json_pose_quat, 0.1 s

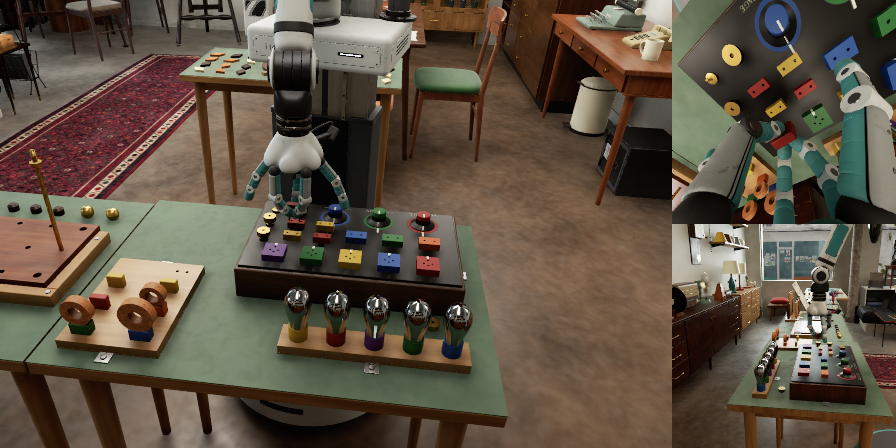R 481 122 150, 0 -1 -100, 98 18 0, 8, tips 0 -12 146, 89 -29 145, 6 10 146, -6 10 145, -92 -30 144. Base. Camera 1265 424 633, -82 -23 -53, -29 96 3
{"arm": {"position": [0.481, 0.122, 0.150], "rotation": [0.003, 0.640, 0.769, -0.002], "gripper": 0.008, "thumb": [0.000, -0.012, 0.146], "index": [0.089, -0.029, 0.145], "middle": [0.006, 0.010, 0.146], "ring": [-0.006, 0.010, 0.145], "little": [-0.092, -0.030, 0.144]}, "base": [0.000, 0.000, 0.000]}

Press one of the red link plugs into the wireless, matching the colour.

{"arm": {"position": [0.466, 0.155, 0.147], "rotation": [0.000, 0.639, 0.769, 0.000], "gripper": 0.018, "thumb": [0.000, 0.018, 0.122], "middle": [-0.009, -0.016, 0.124], "ring": [0.007, -0.014, 0.126], "little": [-0.091, -0.029, 0.145]}}
